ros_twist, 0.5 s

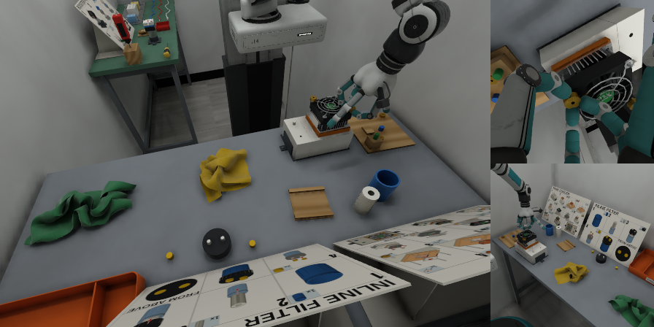R 499 159 150, -20 -21 -96, -95 -20 24, 17, tips 0 -16 133, 113 -37 129, 10 13 133, -10 14 133, -111 -36 131. Base. Camera 979 -234 578, -64 9 -76, 20 98 -6

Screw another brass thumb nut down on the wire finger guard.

twist: {linear: {x: 0.000, y: 0.000, z: 0.000}, angular: {x: -0.10, y: -0.12, z: -0.54}}
gripper: {position: 0.000}
thumb: {thumb_x: 0.000, thumb_y: 0.007, thumb_z: -0.008}
index: {index_x: -0.016, index_y: 0.006, index_z: 0.015}
middle: {middle_x: -0.004, middle_y: -0.005, middle_z: -0.009}
ring: {ring_x: 0.002, ring_y: -0.005, ring_z: -0.008}
little: {little_x: 0.021, little_y: 0.007, little_z: 0.018}
cmd_vel: {linear: {x: 0.000, y: 0.000}, angular: {z: 0.000}}
